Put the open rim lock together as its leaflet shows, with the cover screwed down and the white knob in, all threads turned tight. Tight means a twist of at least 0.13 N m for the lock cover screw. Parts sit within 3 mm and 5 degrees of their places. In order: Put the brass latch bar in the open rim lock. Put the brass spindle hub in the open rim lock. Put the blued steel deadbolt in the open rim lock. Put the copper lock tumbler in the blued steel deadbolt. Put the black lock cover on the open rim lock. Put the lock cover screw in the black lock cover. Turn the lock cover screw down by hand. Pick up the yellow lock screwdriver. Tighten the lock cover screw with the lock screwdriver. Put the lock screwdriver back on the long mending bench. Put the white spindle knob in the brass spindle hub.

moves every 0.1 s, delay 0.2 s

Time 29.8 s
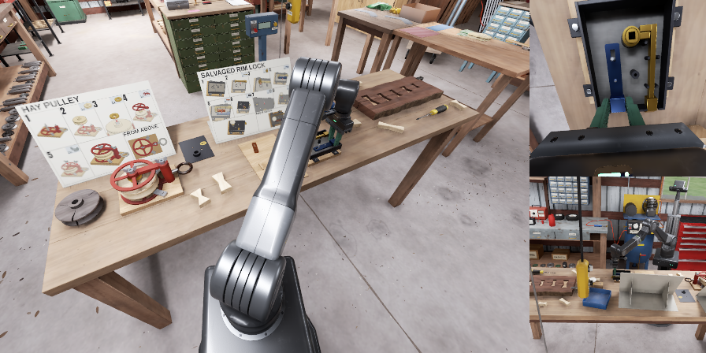C547 R572656448500600500456500590035e525557378

R499483498
R499472498
R499463499
R492461500503505499500
R479465500507513498500
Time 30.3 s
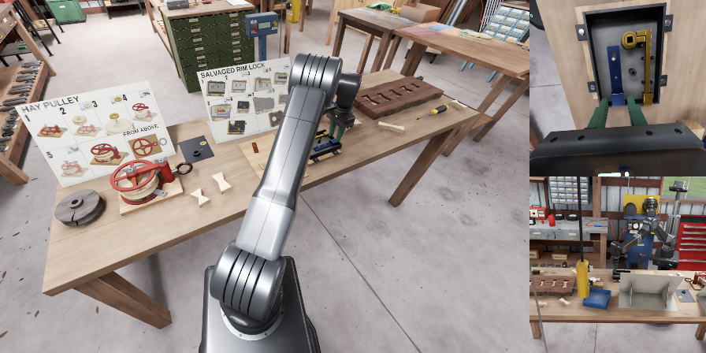C547 R572648447500600500456500590034e524554376

R463474500512521498500
R450485501518529498500
R444493501519534500500
R442496500517534504500
R442497499513534509500
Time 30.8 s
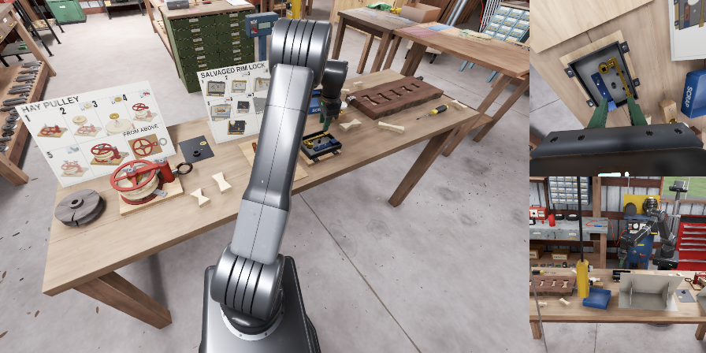C547 R554635448507598521491480598034e513536366

R441498498508534512500
R441499497505533514500
R440501496503533517500
R440502496501533518500
R440503496499532519500
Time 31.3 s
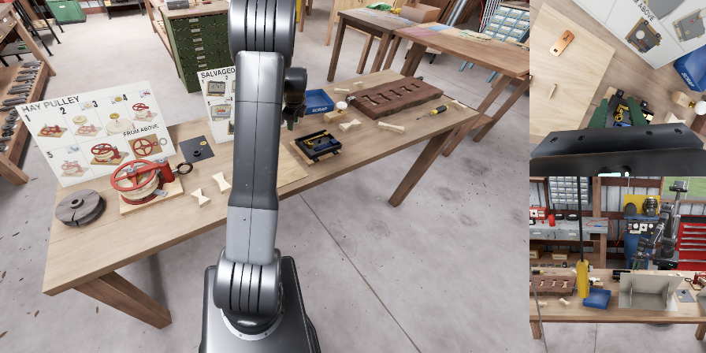C547 R523634448507594533554469578034e497526357

R442511496498531519500
R448523497498528517500
R460534498499522513500
R474540498500514508500
R486536498501508504500
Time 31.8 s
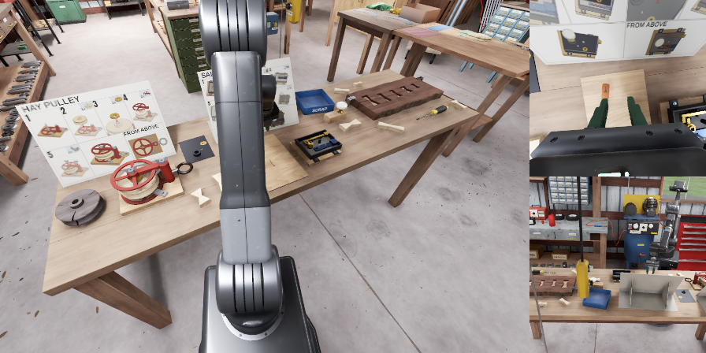C547 R493642447494595531594494534034e486526357

R492526499501505502500
R497514499
R499505499
R500500499500500501500
hold
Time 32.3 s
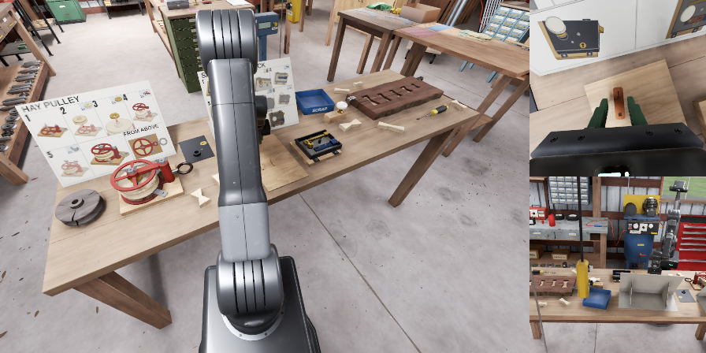C547 R487656447493594532597499523034e482533365

hold
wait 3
R501505499
R502509499
R502510499
R501508499
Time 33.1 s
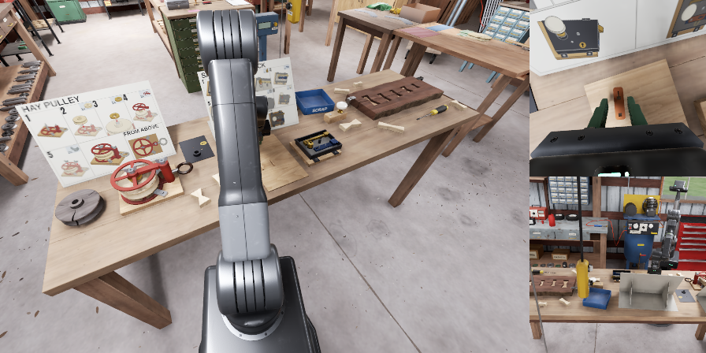C547 R487657447492594532597500523034e482533366

R500505499
hold
hold
R500499499500500500466
hold
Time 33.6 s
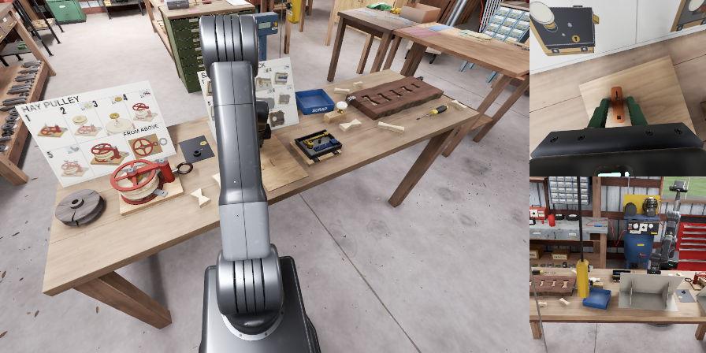C547 R487661447492594532597500523034e482535368

hold
hold
hold
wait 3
R500490499
R501479499
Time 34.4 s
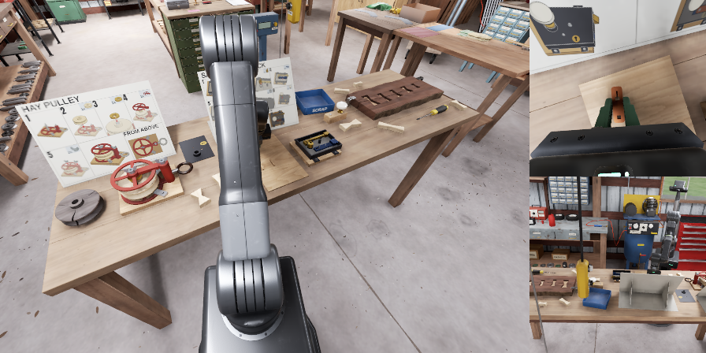C547 R487661447492594532597500523019e482535368

R504468499500502500500
R511463499500506500500
R526466498500514500500
R541475497499521501500
R552486498499526502500
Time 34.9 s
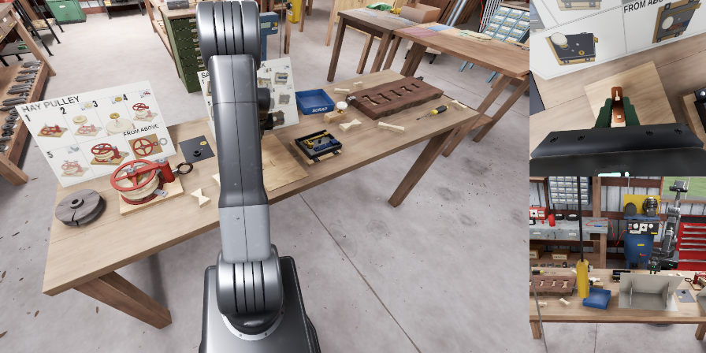C547 R491647447494594533599500516019e483529361

R557494498500529503500
R558498497501530504500
R558499496502530504500
R558500496500530503500
R558500496499530501500
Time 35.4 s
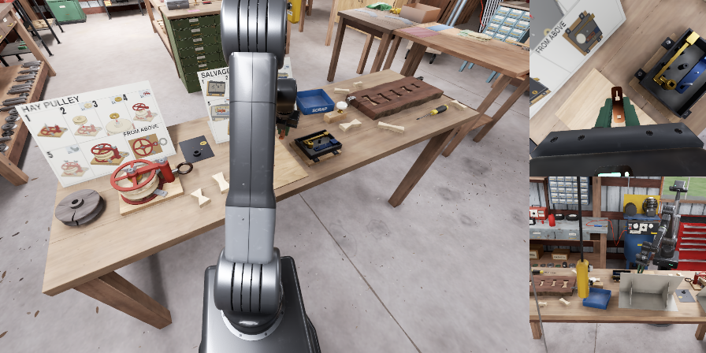C547 R520642445506594532593506465019e494527358

R558501495498531498500
R557502494496531496500
R551506495497527495500
R542511496498522495500
R525513496499514496500
